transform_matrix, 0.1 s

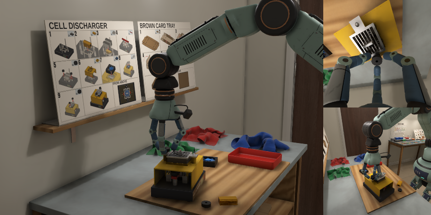R 579 54 140, -1 0 -100, 67 74 0, 34, tips 0 -25 146, 22 12 146, -21 13 146. Base. Camera -24 1043 495, 52 -83 -20, -85 -53 -1
matrix: -0.745 0.667 -0.009 0.579 0.667 0.745 0.003 0.054 0.009 -0.004 -1.000 0.140; gripper: 0.034; thumb: 0.000 -0.025 0.146; index: 0.022 0.012 0.146; middle: -0.021 0.013 0.146
base: 0.000 0.000 0.000

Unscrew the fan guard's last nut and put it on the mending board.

matrix: -0.320 0.947 -0.007 0.580 0.947 0.320 0.007 0.054 0.009 -0.004 -1.000 0.140
